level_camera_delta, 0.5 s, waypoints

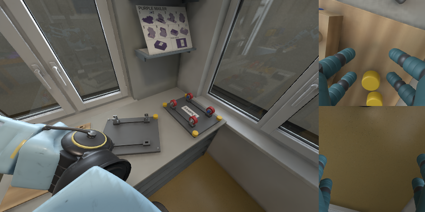R 328 691 -231, 0 100 0, 57 -1 82, 112, tips 19 -66 131, 19 66 131, -19 66 131, -19 -66 131. L -491 594 267, -4 100 8, 66 9 -74, 42, tips 19 29 131, 19 -29 131, -19 -29 131, -19 29 131. Base. Head 44 41. Camera 1341, 0 65 76, 100 0 0

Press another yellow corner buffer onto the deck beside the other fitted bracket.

R500500500500500500500t500500500i500500500m500500500r500500500 L436525451501503505500i500500500m500500500r500500500 B500500500 E499500
